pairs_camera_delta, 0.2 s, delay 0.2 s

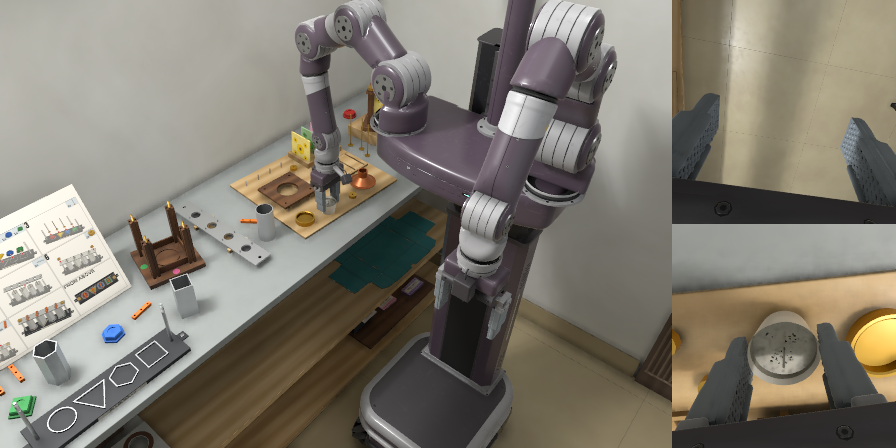R -24 -65 1719, 1 76 65, -65 50 -57, 50. L 228 157 1007, 1 76 65, 75 42 -51, 94. Base. Camera 1108, -1 -76 -65

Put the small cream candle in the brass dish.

R: position x=+1 y=-6 z=-4 rotation rx=+0.1 ry=-0.2 rz=+0.3 grip=-10 | L: position x=+0 y=+0 z=+0 | base forward=+0 left=+0 turn_left=+0.0
